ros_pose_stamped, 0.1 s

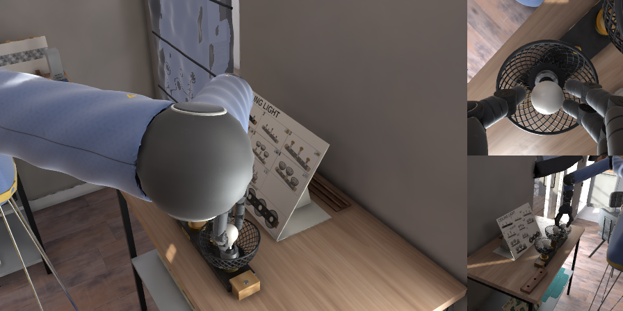R 560 -395 135, 1 1 -100, 73 69 1, 51, tips 0 -37 176, 15 37 179, -15 36 178. Base. Camera 179 -1085 877, 42 72 -55, 86 -51 -2
pose: {position: {x: 0.5600, y: -0.3952, z: 0.1350}, orientation: {x: 0.395, y: 0.919, z: 0.004, w: 0.002}}
gripper: {position: 0.0511}
thumb: {thumb_x: 0.0000, thumb_y: -0.0373, thumb_z: 0.1764}
index: {index_x: 0.0152, index_y: 0.0365, index_z: 0.1785}
middle: {middle_x: -0.0152, middle_y: 0.0361, middle_z: 0.1784}
base: {forward: 0.0000, left: 0.0000, turn_left: 0.000}

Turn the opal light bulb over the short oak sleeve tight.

pose: {position: {x: 0.5608, y: -0.3955, z: 0.1344}, orientation: {x: 0.200, y: 0.980, z: 0.001, w: 0.003}}
gripper: {position: 0.0517}
thumb: {thumb_x: 0.0000, thumb_y: -0.0375, thumb_z: 0.1764}
index: {index_x: 0.0152, index_y: 0.0371, index_z: 0.1784}
middle: {middle_x: -0.0152, middle_y: 0.0362, middle_z: 0.1783}
